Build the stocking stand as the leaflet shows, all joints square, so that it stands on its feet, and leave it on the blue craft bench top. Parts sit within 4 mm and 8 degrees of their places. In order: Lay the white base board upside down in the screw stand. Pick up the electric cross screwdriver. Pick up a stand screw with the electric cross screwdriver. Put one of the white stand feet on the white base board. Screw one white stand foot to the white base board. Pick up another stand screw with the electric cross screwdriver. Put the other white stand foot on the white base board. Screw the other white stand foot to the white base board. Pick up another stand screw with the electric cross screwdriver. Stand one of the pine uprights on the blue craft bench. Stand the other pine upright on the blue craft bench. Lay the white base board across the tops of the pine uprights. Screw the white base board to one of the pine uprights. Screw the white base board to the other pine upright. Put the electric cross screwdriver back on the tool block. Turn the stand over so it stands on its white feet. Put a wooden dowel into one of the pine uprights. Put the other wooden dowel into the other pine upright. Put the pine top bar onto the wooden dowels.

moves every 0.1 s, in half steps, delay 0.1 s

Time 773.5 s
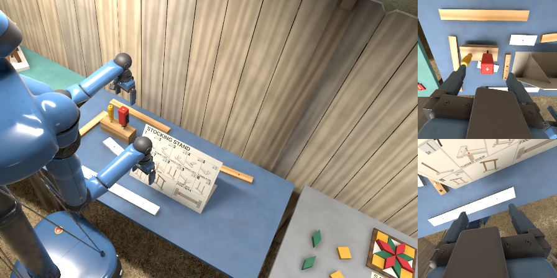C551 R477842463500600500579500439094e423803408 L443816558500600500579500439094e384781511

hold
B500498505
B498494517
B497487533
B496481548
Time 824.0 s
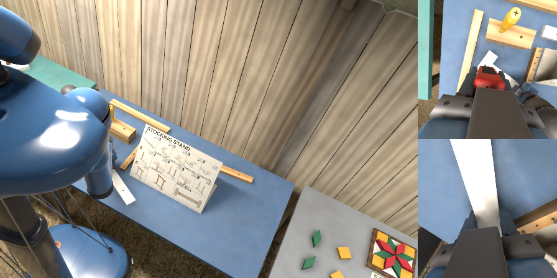C551 R427887497499600500578500562049e441803422 L399836536513596526590500456046e347802458

L499510498
L499510498
L497512499
L497512499
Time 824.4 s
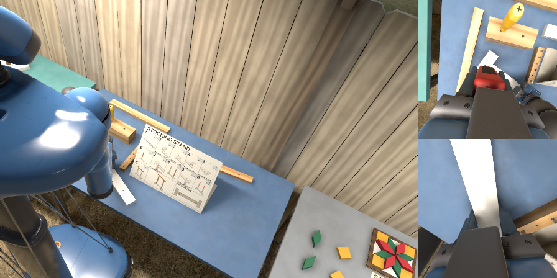C551 R427887497499600500578500562049e441803422 L399839536513596527590500456046e347802457

L499510496
L499514496
L497516497498500501500
hold
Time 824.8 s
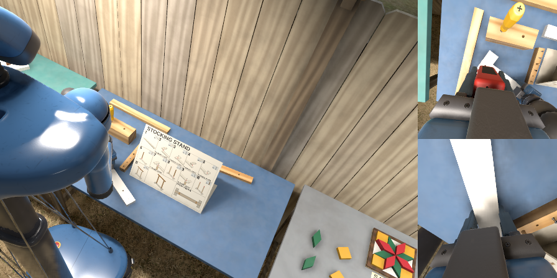C551 R427887497499600500579500562049e441803423 L399839536513595527590500456046e347802457

L499516498
L499518498
hold
hold
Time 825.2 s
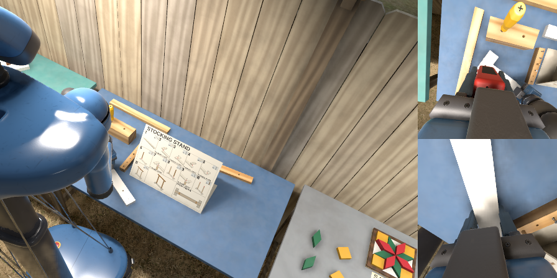C551 R427887497499600500579500562049e441803422 L399839536513595527590500456046e347802457

hold
hold
hold
L499516496
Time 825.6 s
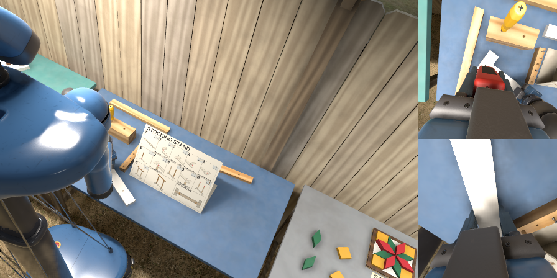C551 R427887497499600500579500562049e441803422 L399839536513595527590500456046e347802457

hold
hold
hold
L499514498
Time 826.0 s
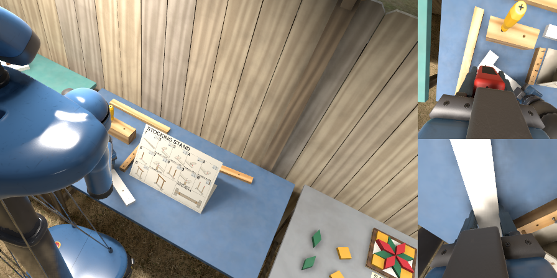C551 R427887497499600500579500562049e441803422 L399840536513595527590500457046e347802456

L499516498
L499520496
L496524495
hold
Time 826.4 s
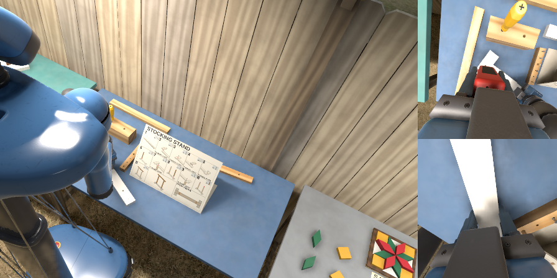C551 R427887497499600500579500562049e441803422 L399840536513595528590500457046e346802456

L497526497
hold
hold
hold
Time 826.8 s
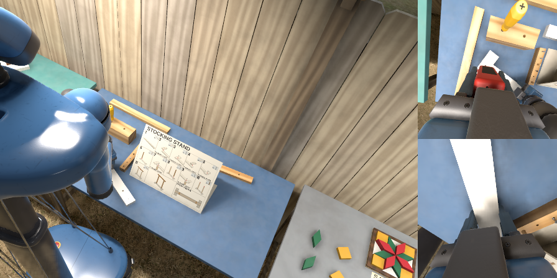C551 R427887497499600500579500562049e441803422 L399840536514595528590500457046e346802456

L499524496
L499526496
hold
hold
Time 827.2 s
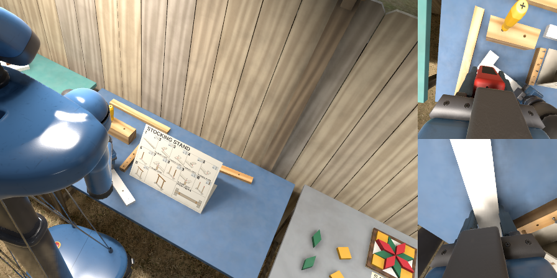C551 R427887497499600500579500562049e441803422 L399841536513595528590500457046e346802456

hold
L497524497
L497524497
L499526496
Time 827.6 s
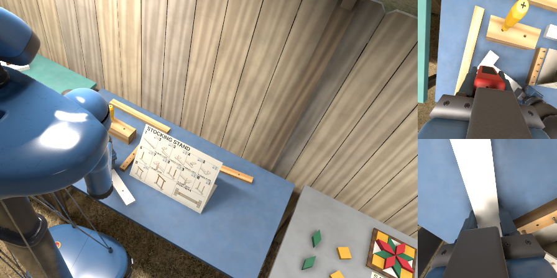C551 R427887497499600500579500562049e441803422 L399841536514595528590500457046e346802456

hold
hold
hold
L497524497
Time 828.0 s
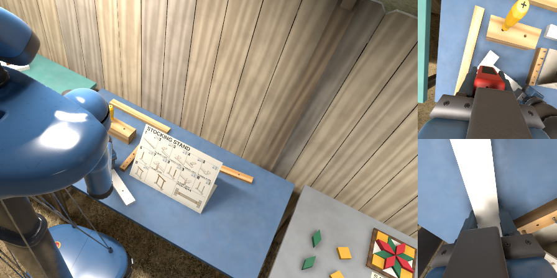C551 R427887497499600500579500562049e441803422 L399841536513595528590500457046e346802456

hold
L499524496
L499524496
L499526496
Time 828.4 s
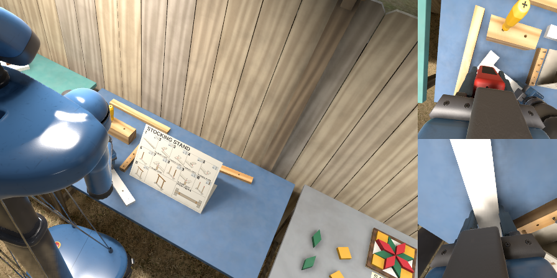C551 R427887497499600500579500562049e441803422 L399841536513595528591500458046e346802456

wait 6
L499528496
hold
R503498501 L499526496
hold
hold
hold
hold
L499528496
hold
hold
L501508497
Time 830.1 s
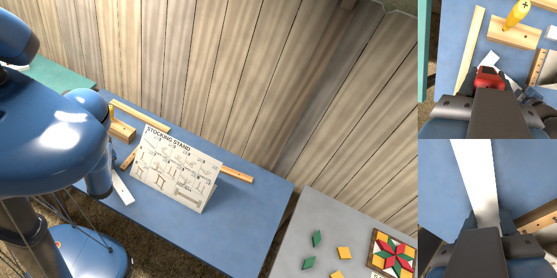C551 R427887497499600500579500561049e441803422 L399841536513595528591500458046e346802456

L502490499
L503474501
L502464499
L499466498
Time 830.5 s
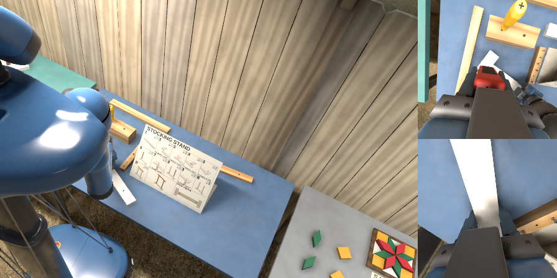C551 R428887497499600500578500562049e441803422 L399838536513596526590500456046e347802457

L499478498
L499488498
hold
L500498500
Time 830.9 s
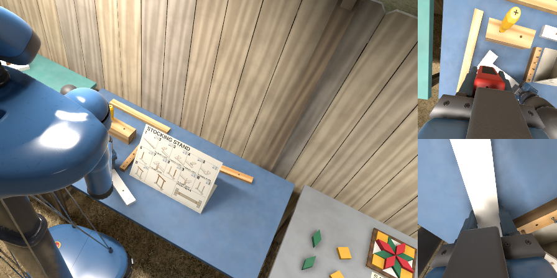C551 R427887497499600500578500562049e441803422 L399834536513596526590500456046e348802458

hold
hold
hold
R499498498500502500528
hold
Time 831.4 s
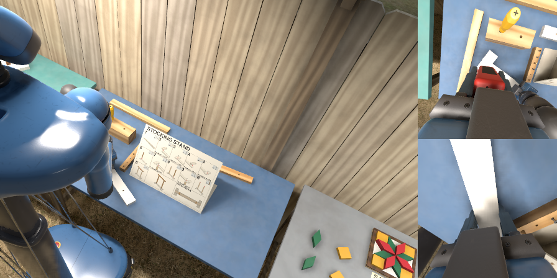C551 R427887497499600500578500562049e441803422 L399834536513596526590500456046e348802458

hold
R500500500
hold
hold
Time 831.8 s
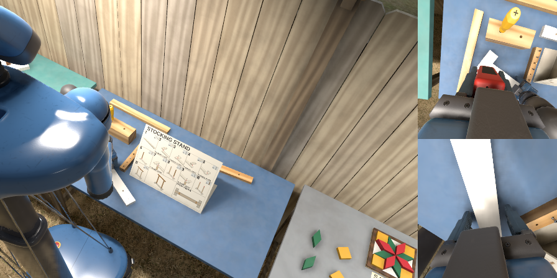C551 R427887497499600500579500561077e441803422 L399834536513596526590500456046e348802458

R499496498
R499488498
R500472500
R500456500
